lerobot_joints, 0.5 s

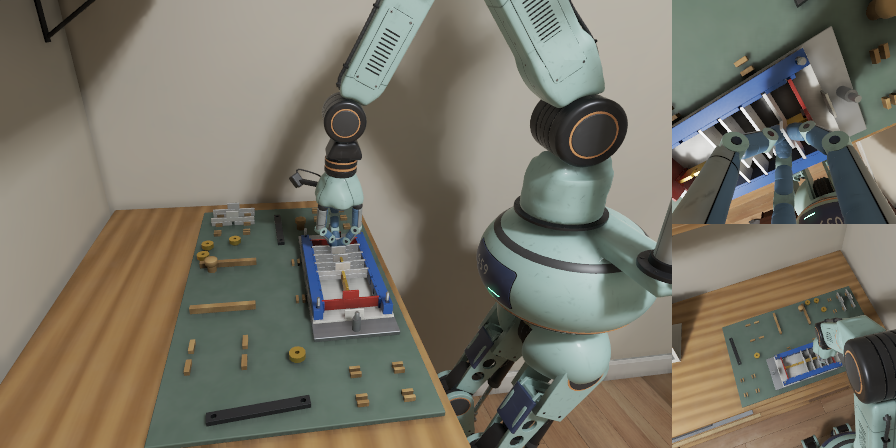R joints 7 25 123 -3 25 146, 400 -60 915, 2 -4 -100, -86 -51 0, 0, tips 0 -6 145, 9 6 146, -5 3 145. Torso joints 308. Base. Camera 524 690 1353, -14 -87 -47, -99 15 2
{"j1.pos": 7.0, "j2.pos": 25.3, "j3.pos": 123.0, "j4.pos": -3.4, "j5.pos": 24.8, "j6.pos": 145.6, "grip.pos": 0, "thumb_x.pos": 0.0, "thumb_y.pos": -5.9, "thumb_z.pos": 145.3, "index_x.pos": 9.2, "index_y.pos": 5.9, "index_z.pos": 146.1, "middle_x.pos": -5.4, "middle_y.pos": 2.8, "middle_z.pos": 145.4, "t1.pos": 308.1, "forward.pos": 0.0, "left.pos": 0.0, "turn_left.pos": 0.0}

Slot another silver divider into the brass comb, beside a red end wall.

{"j1.pos": 7.0, "j2.pos": 25.4, "j3.pos": 123.1, "j4.pos": -3.4, "j5.pos": 24.7, "j6.pos": 145.7, "grip.pos": 0, "thumb_x.pos": 0.0, "thumb_y.pos": -1.9, "thumb_z.pos": 143.4, "index_x.pos": 3.2, "index_y.pos": 1.9, "index_z.pos": 143.1, "middle_x.pos": 0.6, "middle_y.pos": -0.2, "middle_z.pos": 142.4, "t1.pos": 308.1, "forward.pos": 0.0, "left.pos": 0.0, "turn_left.pos": 0.0}
